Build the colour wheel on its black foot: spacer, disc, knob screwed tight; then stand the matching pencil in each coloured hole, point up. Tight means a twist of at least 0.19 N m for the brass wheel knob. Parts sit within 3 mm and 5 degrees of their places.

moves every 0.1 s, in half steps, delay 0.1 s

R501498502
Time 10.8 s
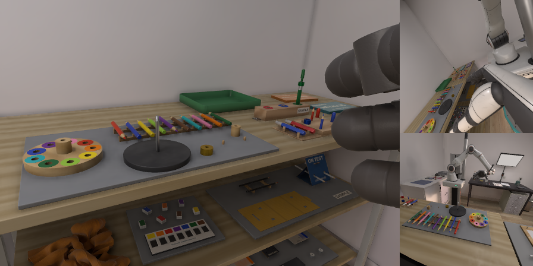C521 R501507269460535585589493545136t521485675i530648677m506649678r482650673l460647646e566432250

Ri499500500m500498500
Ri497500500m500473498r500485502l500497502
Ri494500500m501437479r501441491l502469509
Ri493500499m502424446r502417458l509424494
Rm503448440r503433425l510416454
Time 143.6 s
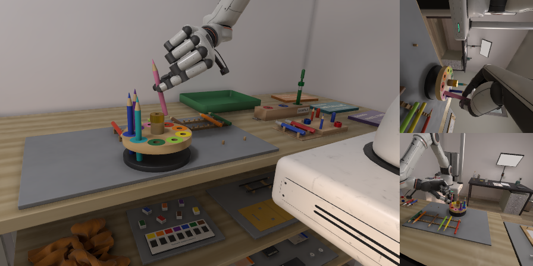C521 R478530407424551460539486409000t521553676i523580678m509564590r486561579l469559572e552434392

R486504473505478526500
R494510485502488514500
R498514495
R502512499501500502500
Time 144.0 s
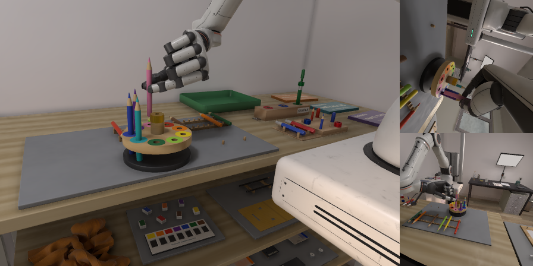C521 R474530401423536448556500417000t522553676i523580678m509564590r486561579l469559572e548438392

R502508499
R504502498502500499500
hold
hold
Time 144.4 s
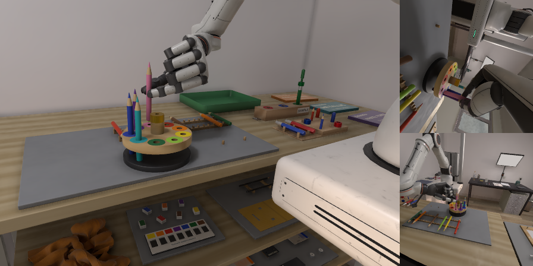C521 R474532401423536448556501417000t522553676i523580678m509564590r486561579l469559572e547438393

hold
R501500502497500499500
R502504504494500496500
R502506504491500495500
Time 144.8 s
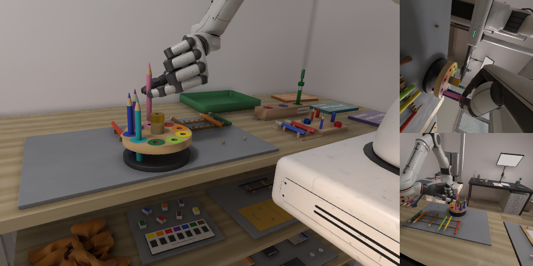C521 R474532401423536448556499417000t522553676i523580678m509564590r486561579l469559572e547439393

R503508503491500495500
R503508501494500496500
R502508499
R502508499
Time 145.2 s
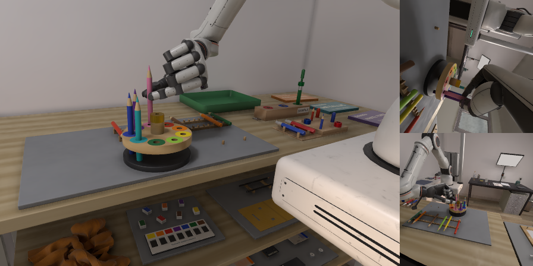C521 R474534402424536446556493417000t522553676i523580678m509564590r486561579l469559572e546442396

R502508499t503512497
R502510499
R502510499
R502508499
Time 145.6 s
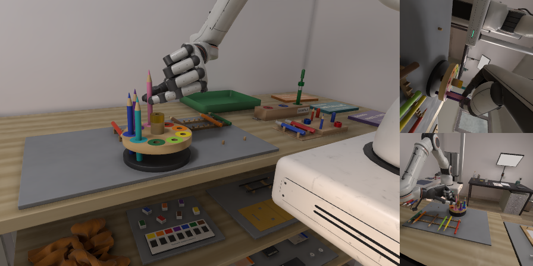C521 R474537402424536446556493417000t522553677i523580678m509564590r486561579l469559572e545444397

R502508499
R502510499
R502510499
R502508499
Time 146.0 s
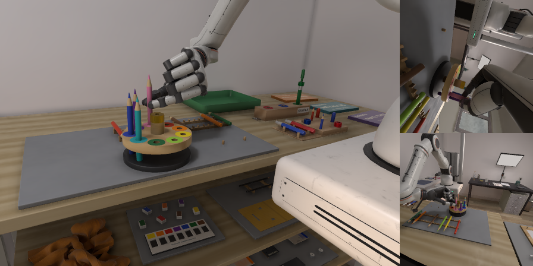C521 R474539402424536446556493417000t522553677i523580678m509564590r486561579l469559572e545445397

R504508498
R504508498
R502510499
R502510499
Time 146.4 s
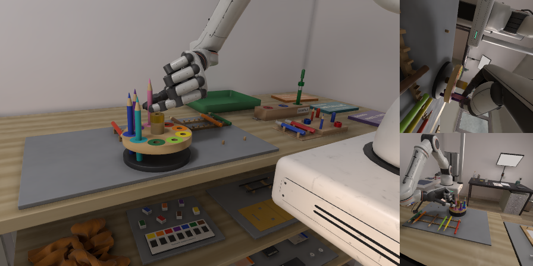C521 R475541402424536446556493417000t522553677i523580678m509564590r486561579l469559572e544447398

R502508499
R502508499
R502508499
R502508499
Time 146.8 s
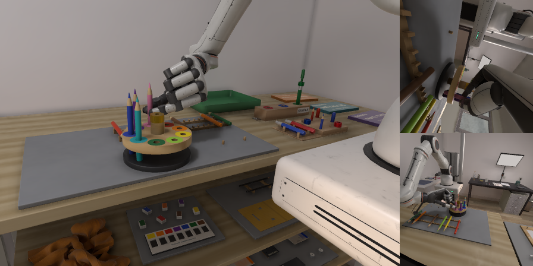C521 R475544402424536446556493417000t522553677i523580678m509564590r486561579l469559572e544448399

R502510499
R504508498
hold
hold
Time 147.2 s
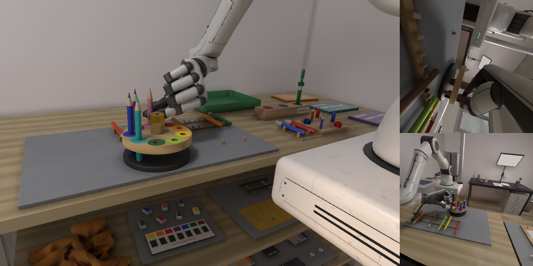C521 R475546402424536446556493417000t522553677i523580678m509564590r486561579l469559572e543449400

hold
Rt501506498i500494498
Rt499500500i500499500
Rt500499500i500501500
Rt500499500i500502500
